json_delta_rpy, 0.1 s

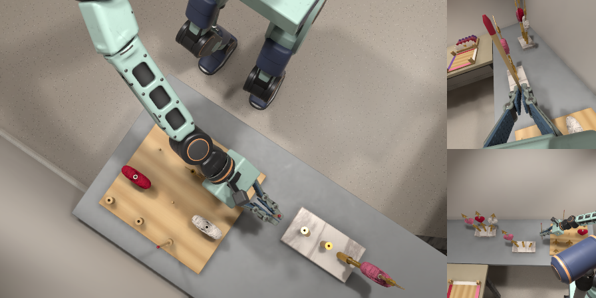R 455 353 959, 5 77 -64, 100 -6 -1, 4. Base. Camera 516 261 2158, -10 -6 -99, -57 82 0

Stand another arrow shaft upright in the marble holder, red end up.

{"arm": {"position": {"x": -6.3, "y": 12.0, "z": -0.4}, "grip": 0.00}}
